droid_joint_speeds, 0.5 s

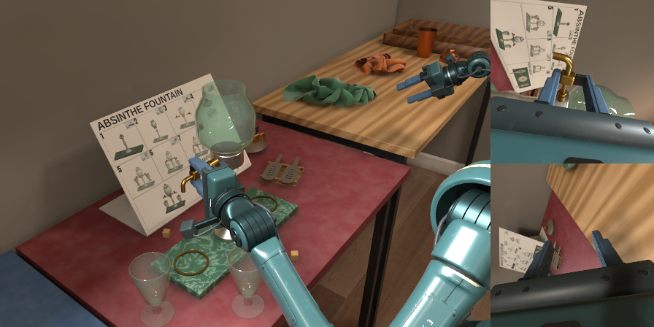R joints 63 73 -53 105 -97 45 59, 573 -319 193, 75 38 -54, -15 -69 -70, 62. L joints -6 48 31 116 -116 34 83, 509 460 240, 100 -9 1, -1 0 100, 37. Torso joints 305. Base. Camera -163 837 709, 69 -51 -51, -60 -80 -1

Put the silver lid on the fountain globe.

[0.00, 0.00, 0.00, 0.00, 0.00, 0.00, 0.00, 0.44, 0.00, 0.00, 0.00, 0.00, 0.00, 0.00, 0.00, 0.44, 0.000, 0.000, 0.000, 0.000]
